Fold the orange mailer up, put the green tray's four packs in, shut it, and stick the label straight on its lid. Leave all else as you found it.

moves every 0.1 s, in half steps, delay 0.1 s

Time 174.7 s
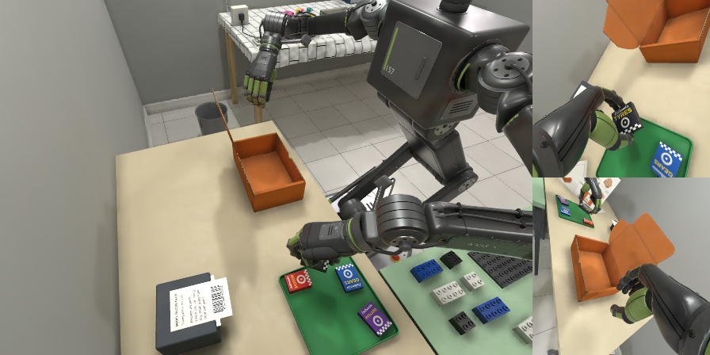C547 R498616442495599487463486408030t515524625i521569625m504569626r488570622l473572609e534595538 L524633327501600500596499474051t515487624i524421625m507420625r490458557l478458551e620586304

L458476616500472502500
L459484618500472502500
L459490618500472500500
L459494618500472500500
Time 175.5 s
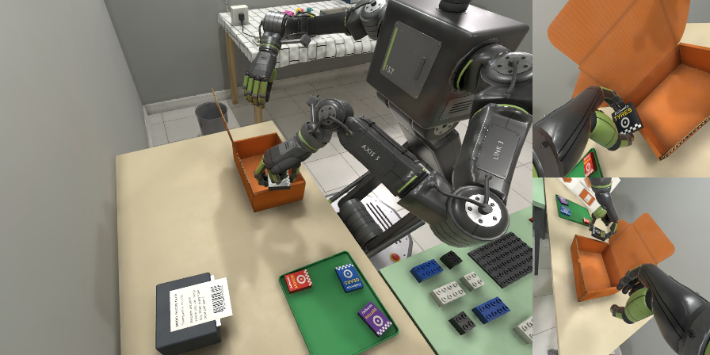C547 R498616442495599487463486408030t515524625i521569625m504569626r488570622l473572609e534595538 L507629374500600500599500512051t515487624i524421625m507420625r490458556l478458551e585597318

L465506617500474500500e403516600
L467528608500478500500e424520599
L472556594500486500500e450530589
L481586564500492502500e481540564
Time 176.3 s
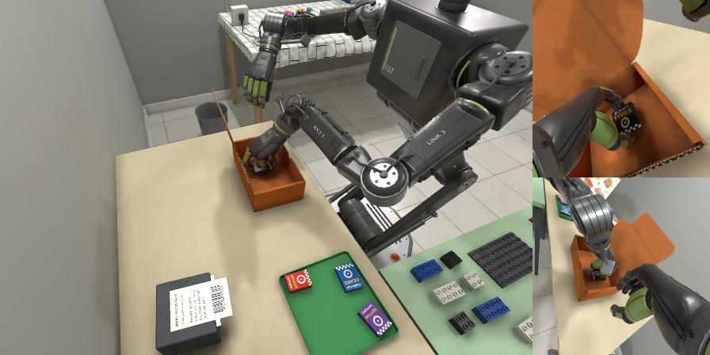C547 R498616442495599487463486408030t515524625i521569625m504569626r488570622l473572609e534595538 L497652405500600500595500532051t515487624i524421625m507420625r490458556l478458551e564610349

L503524497
L502514498
hold
L503506497
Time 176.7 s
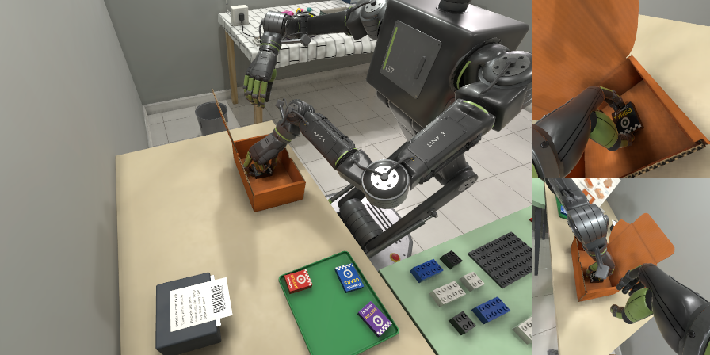C547 R498616442495599487463486408030t515524625i521569625m504569626r488570622l473572609e534595538 L497655406500600501595500531051t515487624i524421625m507421625r490458556l478458551e565611349

hold
L502498498
Lt502485498r500499499
hold
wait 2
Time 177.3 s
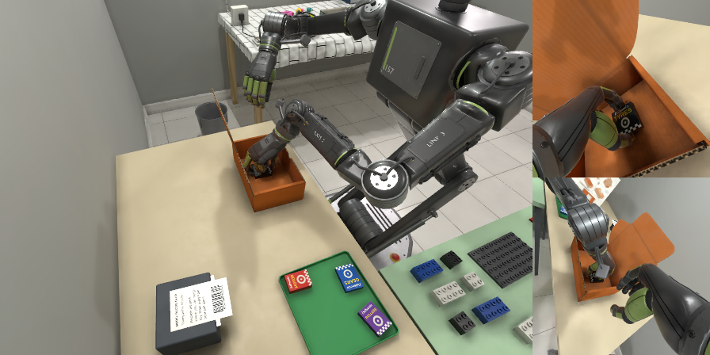C547 R498616442495599487463486408030t515524625i521569625m504569626r488570622l473572609e534595538 L497655405500600501595500531051t515487624i524421625m507421625r490457556l478458551e564611349

L502498500t501490499i499505500m499505499
Lt500498500i500501500m500501500
Lt500502500i500499500m500498500
Lt500503500i500496500m500496500
Lt500506500i500493500m500493500r500501501l500500501
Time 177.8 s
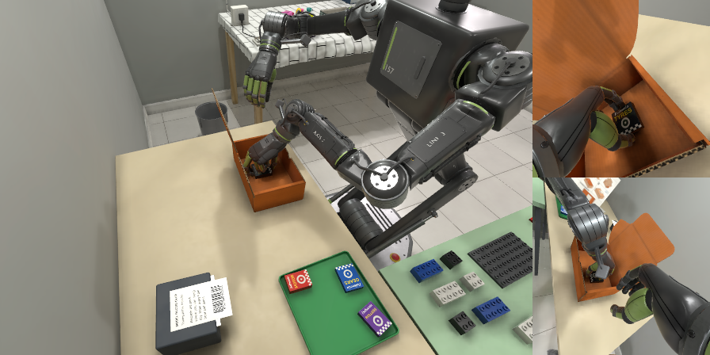C547 R498616442495599487463486408030t515524625i521569625m504569626r488570622l473572609e534595538 L497655405500600501595500531053t516489624i524420625m506420625r490457556l478458551e564611349

Lt500509500i500489500m500489500r500502504l500501504
Lt500506500i500492500m500489500r500503505l501503504
Li500497500m500492500r500501506l501502505
Lm500495500l500500503
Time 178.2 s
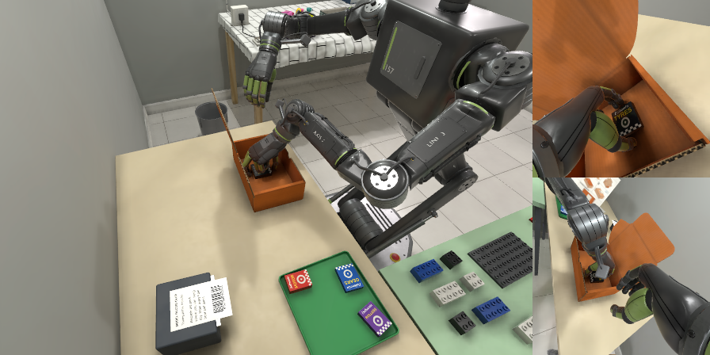C547 R498616442495599487463486408030t515524625i521569625m504569626r488570622l473572609e534595538 L497655405500600501595500531072t515496624i524410625m506409625r490459559l478460554e564611349

Lr500500502l500500503
Lm500499500r500500502
Lm500501500r500500502l500500502
L503484497500506500500r500500502
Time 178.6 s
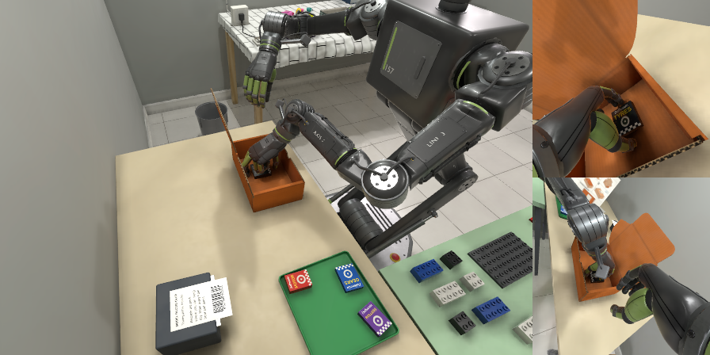C547 R498616442495599487463486408030t515524625i521569625m504569626r488570622l473572609e534595538 L497655405500600500595500531074t515497624i524410625m506405625r490460564l479461558e564611349

L506438490500526500500m500502500r500500502
L509398475500546500500m500503500
L516388451500554500500m500503500
L527404426500554498500e540434405
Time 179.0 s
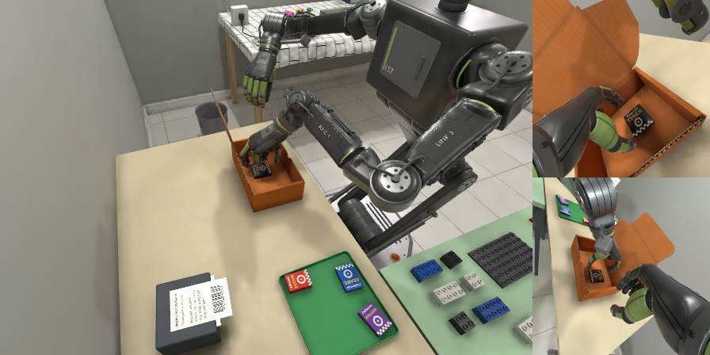C547 R498616442495599487463486408030t515524625i521569625m504569626r488570622l473572609e534595538 L498641402500600500600500509073t515497624i524410625m506408625r490460566l478461559e565605342

L535436402502554498500
L542468386502554500500
L551488378502556500500
L557496379502556500500
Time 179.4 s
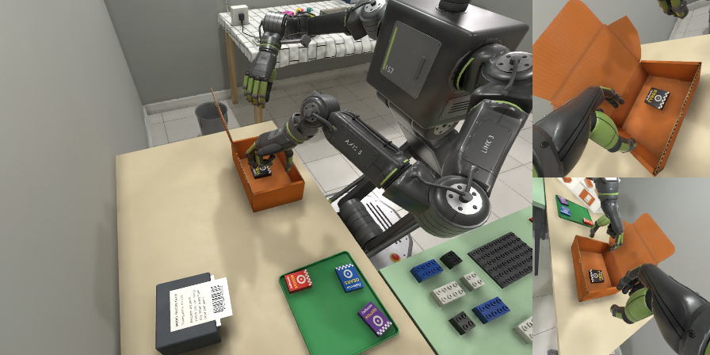C547 R498616442495599487463486408030t515524625i521569625m504569626r488570622l473572609e534595538 L507629377500600500593500464072t515497624i524410625m506409625r490460566l478461559e585593317

L562498384500554500500
L567500387500552500500
L574500389502554498500
L576500393502554498500
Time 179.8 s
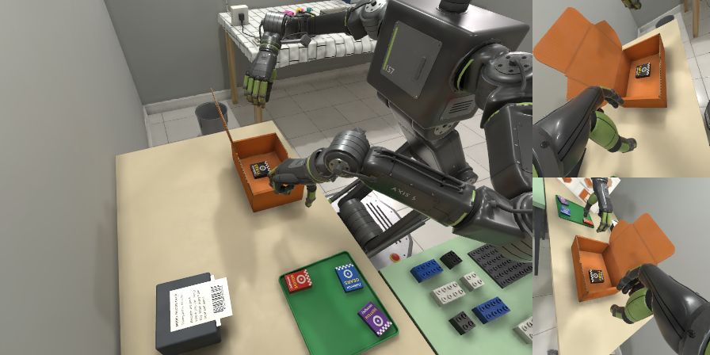C547 R498616442495599487463486408030t515524625i521569625m504569626r488570622l473572609e534595538 L520629353500600500572500431072t515497624i524410625m506409625r490460566l478461559e605589307

L579502396500554498500
L582506398500554498500
L582514398500554498500
L577532405502548498500
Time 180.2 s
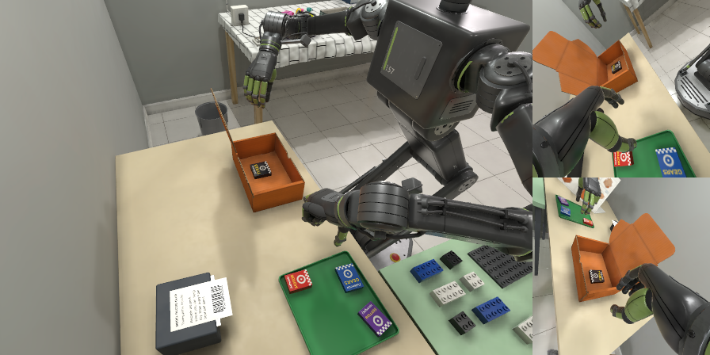C547 R498616442495599487463486408030t515524625i521569625m504569626r488570622l473572609e534595538 L537631331500600500540500408072t515497624i524410625m506409625r490460566l478461559e618586304

L565562422502532498500
L549576442500514498500e518504500
L526548472
L508512492
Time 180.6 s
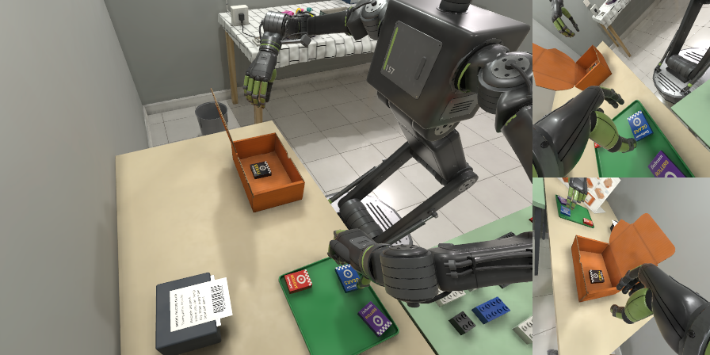C547 R498616441495599487463486408030t515524625i521569625m504569626r488570622l473572609e534595538 L547643318500600501526501403072t515497624i524410625m506409625r490460566l478461559e622586304

hold
hold
L503522503
L505544503500502498500
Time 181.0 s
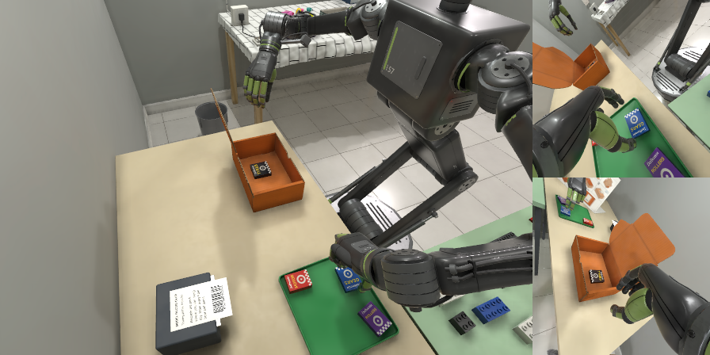C547 R498616442495599487463486408030t515524625i521569625m504569626r488570622l473572609e534595538 L547645318500600500526500403072t515497624i524410625m506409625r490460566l478461559e622587304

L504542501
L502530500
L500524502
L502522502
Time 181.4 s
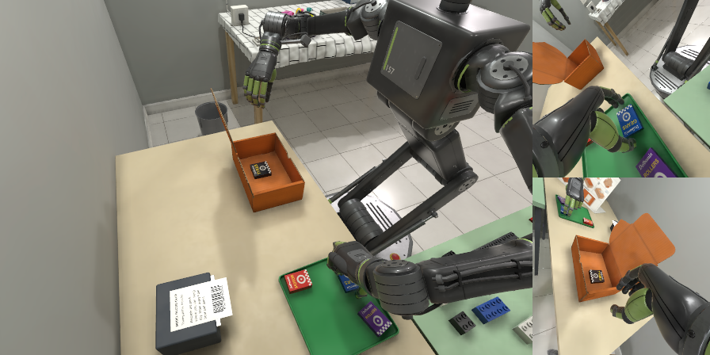C547 R498616441495599487463486408030t515524625i521569625m504569626r488570622l473572609e534595538 L547652318501600500525500403072t515497624i524410625m506409625r490460566l478461559e621589305

L502512502
hold
hold
Lt500494500i500505500m500505501
hold
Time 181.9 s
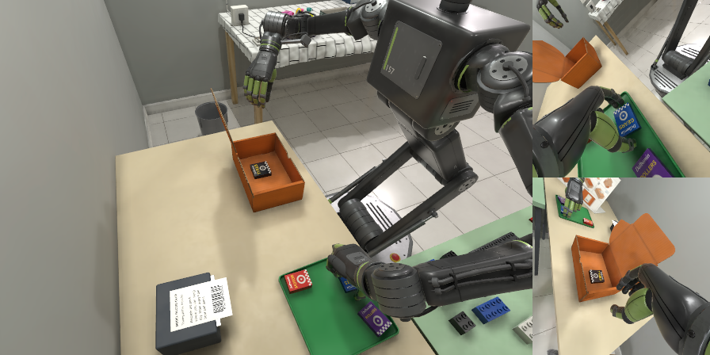C547 R498616442495599487463486408030t515524625i521569625m504569626r488570622l473572609e534595538 L547655318501600500525500403072t515497624i524410625m506410625r490460566l478461559e621590305

Lt499495500i500505500
Lt499495500i500505500m500505500
Lt500495500i500505500m500505500
L502500500498500500500t500495500i500505500m500505500
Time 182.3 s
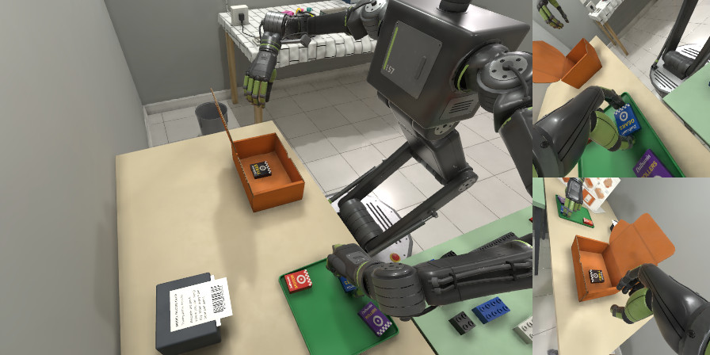C547 R498616442495599487463486408030t515524625i521569625m504569626r488570622l473572609e534595538 L547655318501600501525500403059t515489624i524417625m506414625r490460566l478461559e621590305

Lt500501500i499500500m500505500
Lm500505500
Lm500505500
Lm500505500
